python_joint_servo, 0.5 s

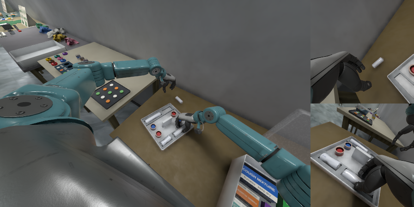R joints 69 4 -89 67 83 -50 -14, 440 100 34, -22 -4 -98, 25 96 -10, 24, tips 15 27 124, 22 65 125, 4 66 125. L joints 69 53 -72 87 62 -48 19, 592 298 118, 0 0 -100, -95 31 0, 41, tips 15 -19 124, 21 -75 126, 4 -75 125. Torso joints 301. Base. Camera 131 47 592, 50 39 -77, 62 -79 0
right.servo_j([1.212, 0.066, -1.553, 1.168, 1.448, -0.869, -0.243])
right.gripper.move(0.024)
right.move_thumb(0.015, 0.027, 0.124)
right.move_index(0.022, 0.065, 0.125)
right.move_middle(0.004, 0.066, 0.125)
left.servo_j([1.196, 0.931, -1.250, 1.519, 1.086, -0.841, 0.329])
left.gripper.move(0.041)
left.move_thumb(0.015, -0.019, 0.124)
left.move_index(0.021, -0.075, 0.126)
left.move_middle(0.004, -0.075, 0.125)
torso.move(0.301)
base.move(0.000, 0.000, 0.000)

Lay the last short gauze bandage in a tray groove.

right.servo_j([1.231, 0.072, -1.542, 1.188, 1.452, -0.889, -0.227])
right.gripper.move(0.027)
right.move_thumb(0.015, 0.026, 0.124)
right.move_index(0.022, 0.067, 0.125)
right.move_middle(0.004, 0.068, 0.125)
left.servo_j([1.222, 0.898, -1.245, 1.503, 1.083, -0.873, 0.337])
left.gripper.move(0.040)
